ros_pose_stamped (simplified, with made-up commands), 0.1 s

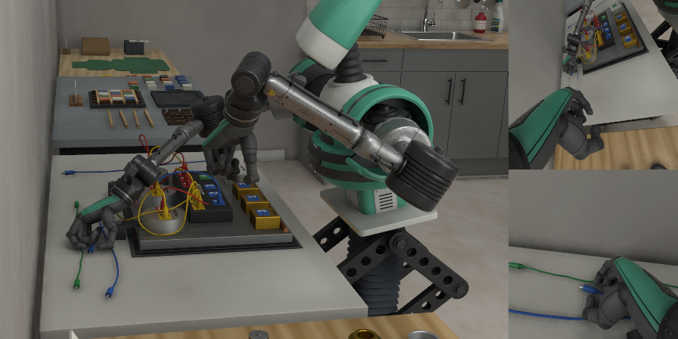R 649 1 -1, 11 53 -84, 98 -20 1, 12, tips 18 28 107, 18 66 108, 6 44 75, -10 40 66, -21 39 60. L 401 370 262, -14 17 -98, -32 93 20, 11, tips 17 -28 106, 17 -66 108, 6 -43 74, -10 -41 66, -21 -39 60. Base. Camera 708 1620 680, -24 -93 -29, -97 24 4
right_pose: {position: {x: 0.6486, y: 0.0010, z: -0.0013}, orientation: {x: -0.743, y: -0.606, z: -0.221, w: 0.176}}
right_gripper: {position: 0.0121}
right_thumb: {thumb_x: 0.0178, thumb_y: 0.0277, thumb_z: 0.1068}
right_index: {index_x: 0.0176, index_y: 0.0656, index_z: 0.1076}
right_middle: {middle_x: 0.0061, middle_y: 0.0440, middle_z: 0.0745}
right_ring: {ring_x: -0.0098, ring_y: 0.0399, ring_z: 0.0661}
right_little: {little_x: -0.0213, little_y: 0.0393, little_z: 0.0596}
left_pose: {position: {x: 0.4007, y: 0.3698, z: 0.2615}, orientation: {x: 0.166, y: -0.980, z: -0.094, w: 0.055}}
left_gripper: {position: 0.0114}
left_thumb: {thumb_x: 0.0174, thumb_y: -0.0284, thumb_z: 0.1060}
left_index: {index_x: 0.0174, index_y: -0.0662, index_z: 0.1079}
left_middle: {middle_x: 0.0059, middle_y: -0.0435, middle_z: 0.0738}
left_ring: {ring_x: -0.0096, ring_y: -0.0406, ring_z: 0.0660}
left_little: {little_x: -0.0213, little_y: -0.0390, little_z: 0.0597}
base: {forward: 0.0000, left: 0.0000, turn_left: 0.000}

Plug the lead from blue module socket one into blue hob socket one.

right_pose: {position: {x: 0.6488, y: 0.0012, z: -0.0013}, orientation: {x: -0.743, y: -0.606, z: -0.221, w: 0.176}}
right_gripper: {position: 0.0124}
right_thumb: {thumb_x: 0.0178, thumb_y: 0.0278, thumb_z: 0.1068}
right_index: {index_x: 0.0174, index_y: 0.0658, index_z: 0.1077}
right_ring: {ring_x: -0.0099, ring_y: 0.0401, ring_z: 0.0667}
right_little: {little_x: -0.0207, little_y: 0.0395, little_z: 0.0588}
left_pose: {position: {x: 0.4010, y: 0.3699, z: 0.2613}, orientation: {x: 0.166, y: -0.980, z: -0.094, w: 0.055}}
left_index: {index_x: 0.0173, index_y: -0.0658, index_z: 0.1078}
left_middle: {middle_x: 0.0058, middle_y: -0.0439, middle_z: 0.0737}
left_little: {little_x: -0.0212, little_y: -0.0390, little_z: 0.0600}
base: {forward: 0.0000, left: 0.0001, turn_left: 0.000}
